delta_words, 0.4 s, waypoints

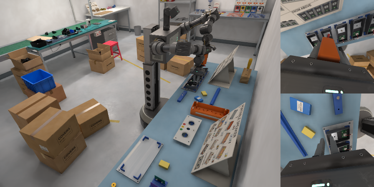R 442 824 1324, 0 100 0, -84 0 54, 18. L 575 744 1577, 0 100 0, -89 0 -46, 42. Base. Camera 931, -3 57 82, 100 6 0

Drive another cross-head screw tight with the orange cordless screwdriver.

R right 0 L left 2 up 36 near 3 ccw 3 close 10 B500500500
